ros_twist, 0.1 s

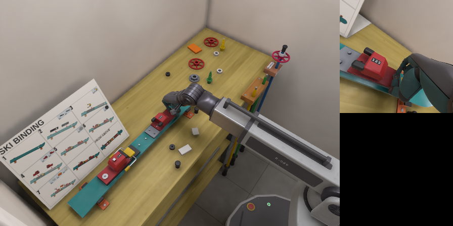R 713 -195 60, 0 0 -100, 87 -50 0, 0, tips 18 32 104, 19 61 104, 7 33 75, -8 29 68, -17 30 60. Base. Camera 456 515 1019, 21 -58 -79, -94 -35 0

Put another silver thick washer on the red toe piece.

twist: {linear: {x: 0.002, y: 0.004, z: -0.026}, angular: {x: 0.00, y: 0.00, z: 0.00}}
gripper: {position: 0.000}
thumb: {thumb_x: 0.000, thumb_y: 0.000, thumb_z: 0.000}
index: {index_x: 0.000, index_y: 0.000, index_z: 0.000}
middle: {middle_x: 0.000, middle_y: 0.000, middle_z: 0.000}
ring: {ring_x: 0.000, ring_y: 0.000, ring_z: 0.000}
little: {little_x: 0.000, little_y: 0.000, little_z: 0.000}
cmd_vel: {linear: {x: 0.000, y: 0.000}, angular: {z: 0.00}}
